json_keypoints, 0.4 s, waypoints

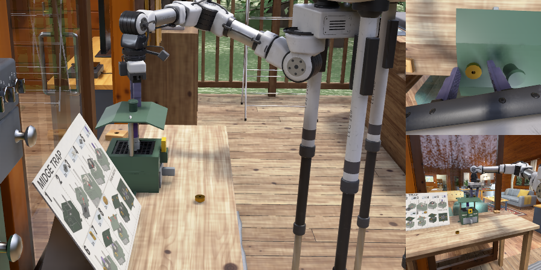R 778 35 1033, 0 0 -100, 1 100 0, 50. Base. Camera 1023 1637 1504, -25 -91 -34, -96 27 1
{"arm": {"points": [778.8, 35.3, 1152.5, 778.1, 0.2, 1032.5, 778.7, 70.2, 1032.5]}, "base": [0.0, 0.0, 0.000]}

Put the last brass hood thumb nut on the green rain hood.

{"arm": {"points": [757.5, 42.5, 1184.6, 762.6, 7.8, 1064.6, 751.5, 77.0, 1064.6]}, "base": [0.1, 0.0, 0.000]}
